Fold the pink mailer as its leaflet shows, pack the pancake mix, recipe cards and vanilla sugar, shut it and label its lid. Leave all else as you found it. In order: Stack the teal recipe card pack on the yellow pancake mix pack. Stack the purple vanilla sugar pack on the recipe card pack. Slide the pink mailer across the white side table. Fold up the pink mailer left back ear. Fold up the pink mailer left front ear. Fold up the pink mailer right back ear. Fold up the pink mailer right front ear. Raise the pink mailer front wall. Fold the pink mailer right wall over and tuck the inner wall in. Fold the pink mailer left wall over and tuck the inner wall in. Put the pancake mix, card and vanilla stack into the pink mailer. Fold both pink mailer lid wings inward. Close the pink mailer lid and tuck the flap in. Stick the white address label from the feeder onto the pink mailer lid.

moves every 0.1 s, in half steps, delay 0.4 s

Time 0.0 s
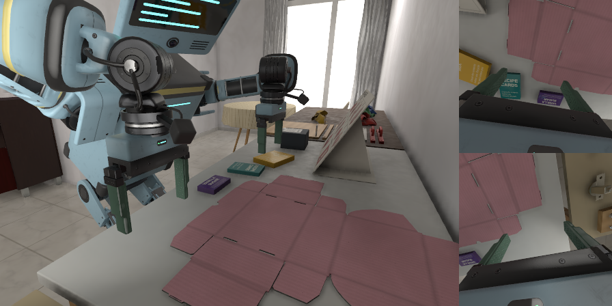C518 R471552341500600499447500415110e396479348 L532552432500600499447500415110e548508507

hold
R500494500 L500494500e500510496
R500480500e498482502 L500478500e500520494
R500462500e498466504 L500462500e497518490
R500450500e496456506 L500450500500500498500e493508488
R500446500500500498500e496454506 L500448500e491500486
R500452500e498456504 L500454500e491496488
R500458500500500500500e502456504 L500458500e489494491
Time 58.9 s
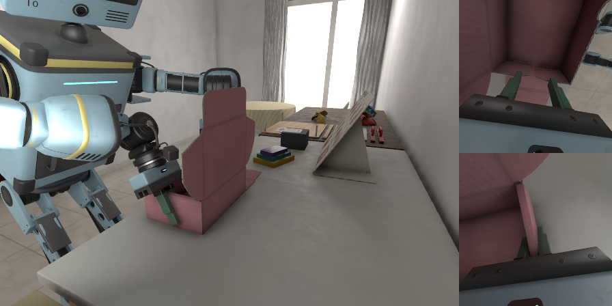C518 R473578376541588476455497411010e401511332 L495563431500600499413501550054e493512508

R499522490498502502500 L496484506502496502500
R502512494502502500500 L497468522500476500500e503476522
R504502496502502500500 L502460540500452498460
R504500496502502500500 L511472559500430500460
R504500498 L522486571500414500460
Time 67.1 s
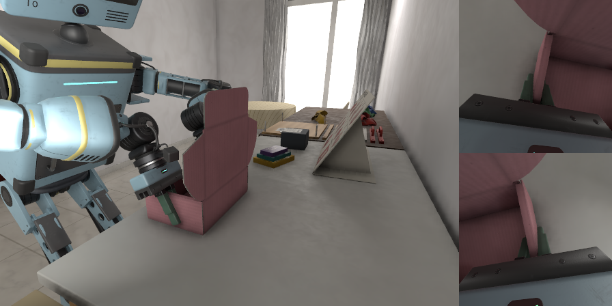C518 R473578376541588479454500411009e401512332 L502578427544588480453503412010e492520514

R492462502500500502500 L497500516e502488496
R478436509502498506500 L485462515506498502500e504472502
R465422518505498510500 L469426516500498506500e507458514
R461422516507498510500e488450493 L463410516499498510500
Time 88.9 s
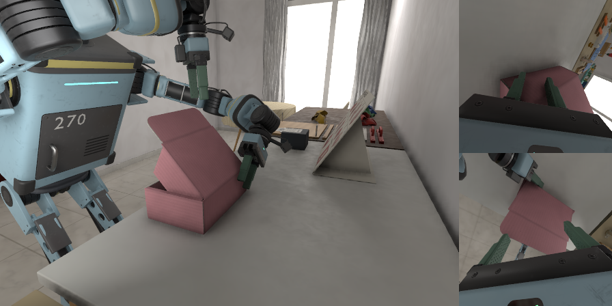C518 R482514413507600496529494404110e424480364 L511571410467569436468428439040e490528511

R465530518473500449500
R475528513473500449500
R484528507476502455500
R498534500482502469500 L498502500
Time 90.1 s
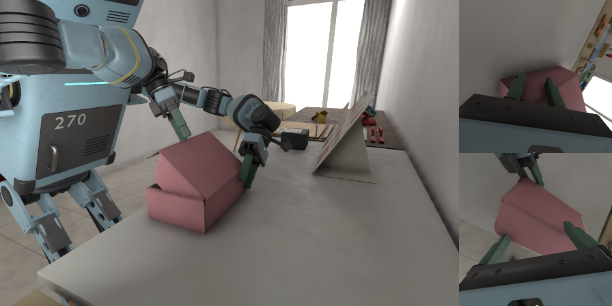C518 R473543417543588479523467409110e422487357 L511571409467569436468428438040e490528511

hold
hold
R515518489502502504500
R525532485504502508500
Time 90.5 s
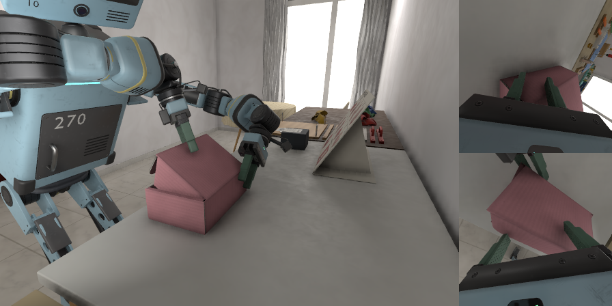C518 R476548415533593483526474407110e423493356 L511571410467569436468428439040e490528511

R519534487502502504500
R508526494498502498500
R498520500
R490516503500502502500
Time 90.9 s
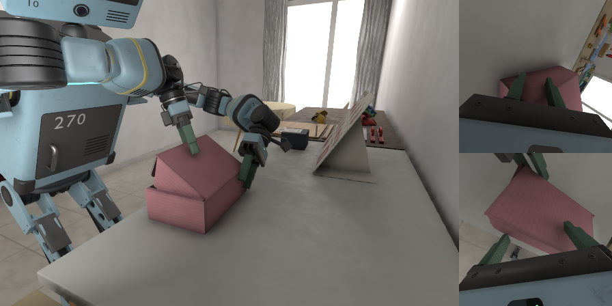C518 R478550414531594484527476407110e423493356 L511571410467569436468428438040e490528511

R486516505507502510500
R484516507513502519500
R490518505518502529500
R494522504520502533500
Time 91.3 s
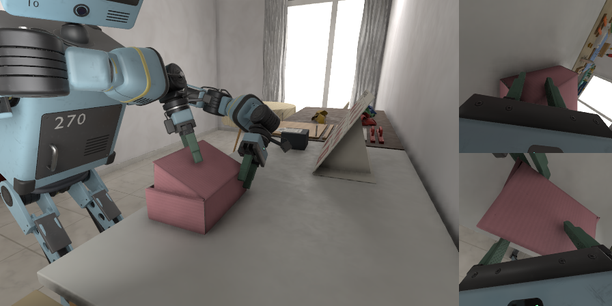C518 R478555414531594484527475407110e423497356 L511571410467569436468428439040e490528511

R494526504518502531500
R494526506515502527500e507522510
R494520504511500517500
R496512504
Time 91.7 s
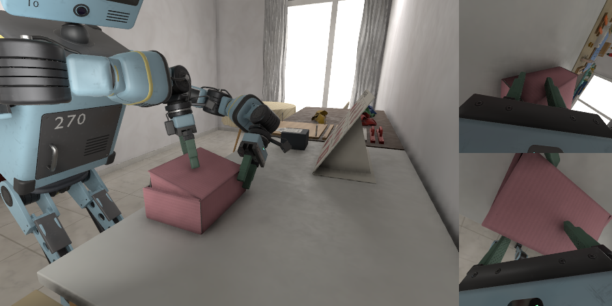C518 R476558415516598491530487405110e423500356 L511571410467569436468428439040e490528511

R498508502
hold
hold
R498488502 L511486511
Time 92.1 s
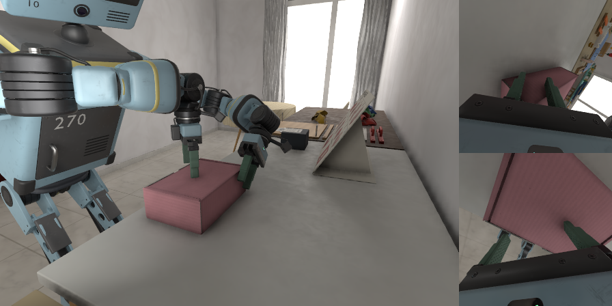C518 R475562415501600499530499405110e424504357 L511571409467569436468428439040e490528511

R500470498502502502471 L523472521500498500500
R503456478 L538460528494490500500
R503456452500500502460 L548462530484478503497
R506468420500498502460 L557468523472460505500
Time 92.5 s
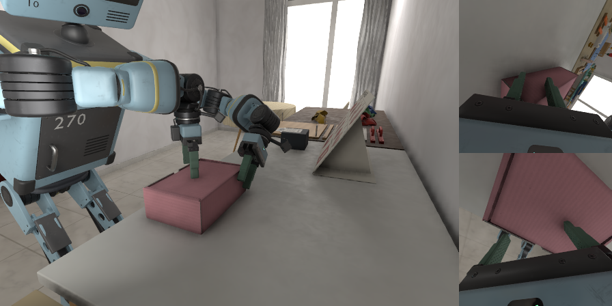C518 R475562416501600499530499405110e424504357 L511571410466569436468428439040e490528511

R508482395500498500460 L563476519462444508500e482524579
R510488385500500500460 L568478526456438510500
R508488387500500500460e459494452 L572472540452438511500
R507492407500500500463e464494462 L577466562445436511500
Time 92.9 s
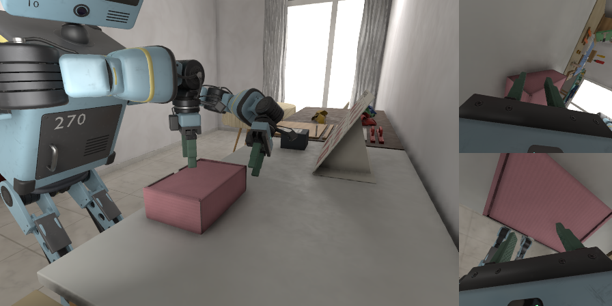C518 R475554409500600500530500405073e423501354 L520563416474564428476423441037e490526517

R504494432e473494473 L581462584441436511500
R504496464 L573466596446444509500
R501500488 L559476597456456504500
R500500500 L545478598464466500500
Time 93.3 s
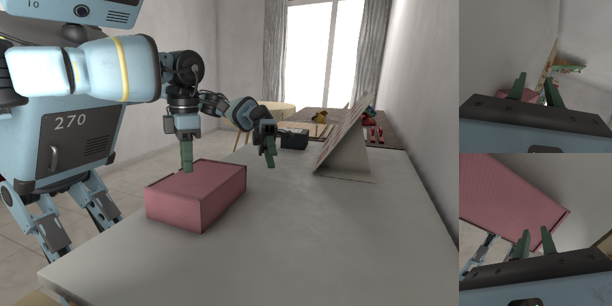C518 R477551385500600500530500405015e414500343 L534557423508535407504406465037e485533534

L537482602468474498497
R500500500 L528484613472480494500
L523486623476484491500
L517488629481488489500e438550503
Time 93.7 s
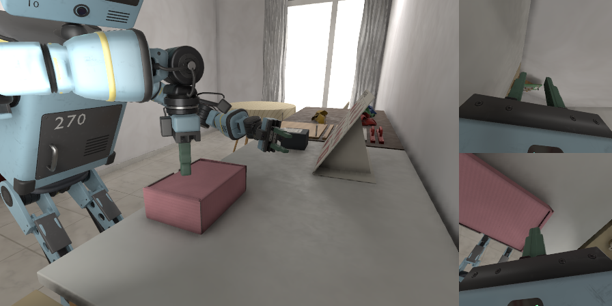C518 R477550378500600500531500405000e411499340 L548551443542502409515401504037e472547547

L511494632487494489500
L505504632495498488500
L501506632501502488500e473504519
L497514632510504491500
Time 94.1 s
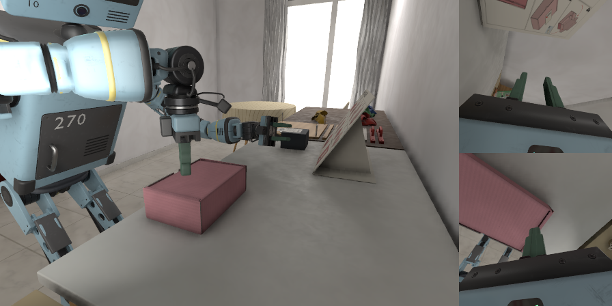C518 R477550378500600500531500405000e411499340 L554547468554484418509404525034e458560550

L497520630516504495500
L499524630522502499500
L501530628524500503500
L505534628528496506500
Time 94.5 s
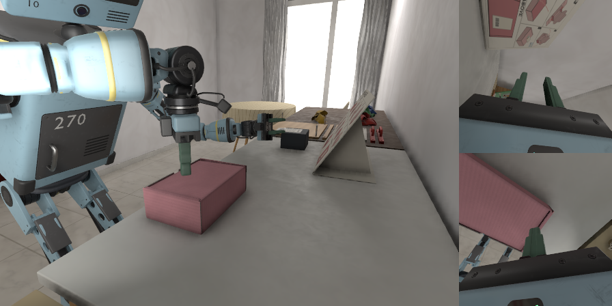C518 R477550378500600500531500405000e411499340 L555547497554478419501404527034e449564554

L509536630528492508500e507442548
L511536632531490512500e510440542
L511536628531488512500e514446531
L512532614525484511500e513456521
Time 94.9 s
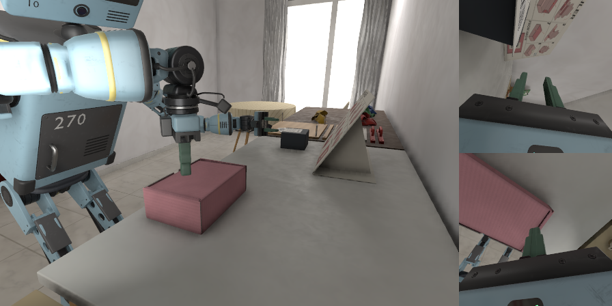C518 R477550378500600500531500405000e411499340 L554553525553492416501401511034e448557564

L509530586519488509500e511468511
L506514544510494505500
L503504514
L500500500502498502500
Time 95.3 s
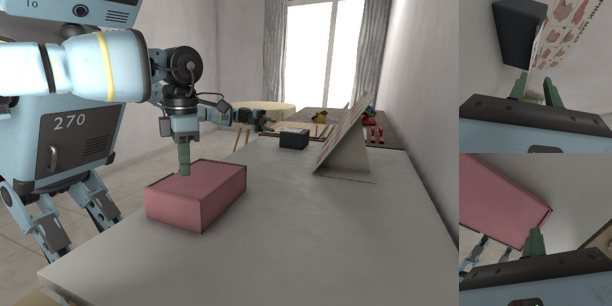C518 R477550378500600500530500405000e411499340 L556560551559514421509401489034e450545572

hold
L500502500500500500500
hold
hold
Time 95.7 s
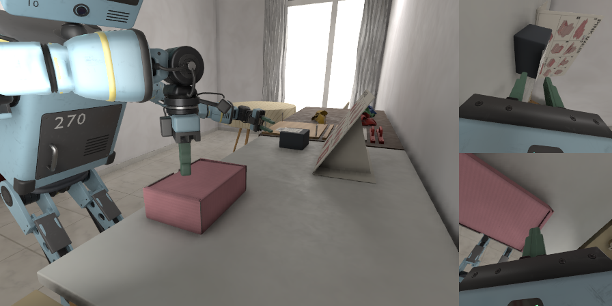C518 R477550378500600500531500405000e411499340 L557563560562521424513402484034e452540573

L512500497500504500500
L522498495500508500500
L528496493500510500500
L525498489500508500500
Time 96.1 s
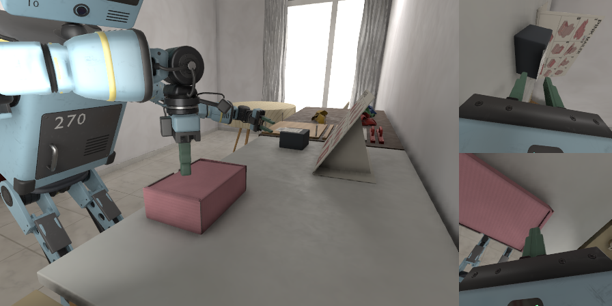C518 R477550378500600500531500405000e411499340 L557563560562521424513402484034e452540574

L525496479500504500500
L521498473
L515500479
L507502490500500500478
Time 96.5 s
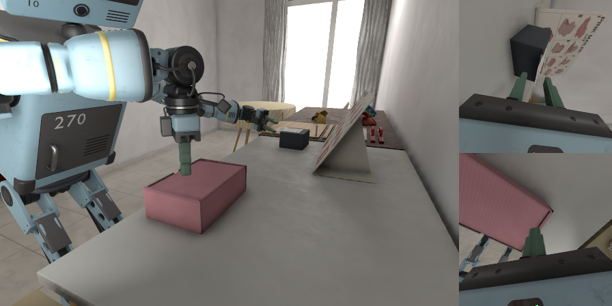C518 R477550378500600500530500405000e411499340 L561563559557521421512402483034e461538568

L504500496
hold
hold
L500500500500500500488
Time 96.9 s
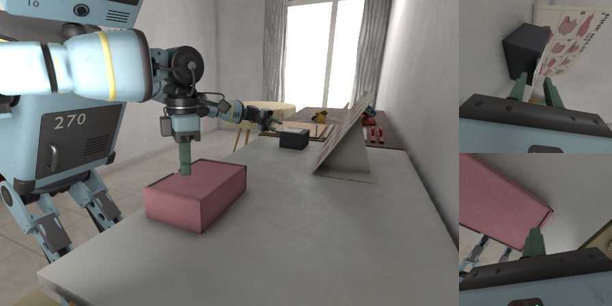C518 R477550378500600500531500405000e411499340 L565562554557521420512402483034e466536563

hold
hold
hold
hold
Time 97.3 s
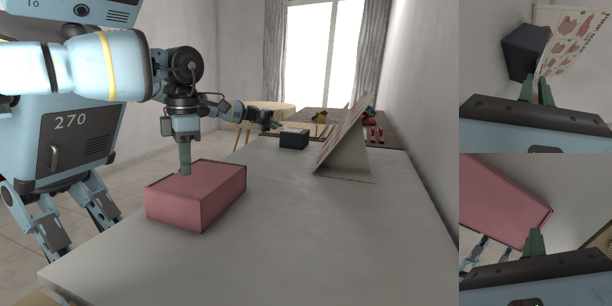C518 R477550378500600500531500405000e411499340 L565562554557521420512402483005e467536563

hold
L496480506
L492452508
L486430499502504502500
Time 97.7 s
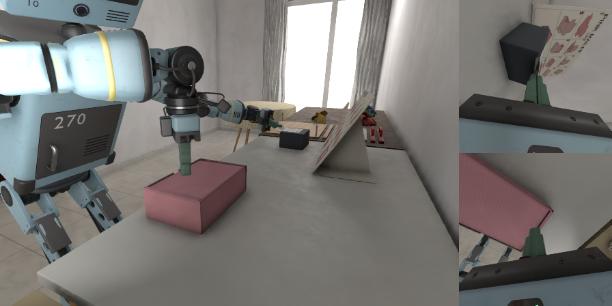C518 R477550378500600500531500405000e411499340 L565562554557520420512402484000e467536563

L483430473498508506500
L484452427493514512500e481492521
L484480385489520519500
L481496365489520523500
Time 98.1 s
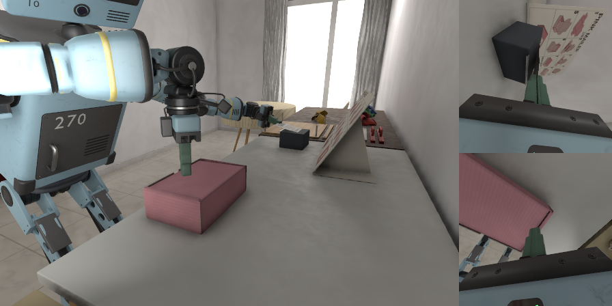C518 R478550378500600500531500405000e411499340 L564555555556521420512402483000e464535566

L477496363489518523500
L473496363491516523500
L473496363493514522500e511510485
L469496365495510524500
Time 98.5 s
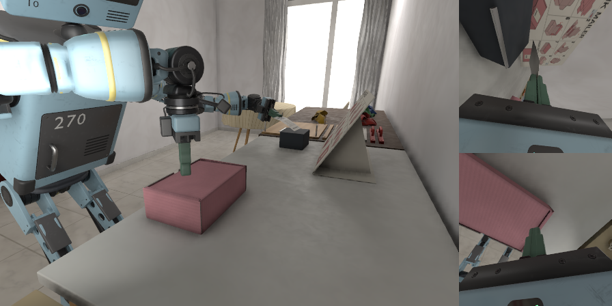C518 R477550378500600500530500405000e411499340 L561547537545522413521403487000e460534570

L465496368497508524500
L461496368501506524500
L461496370503502524500
L455498374505498524500
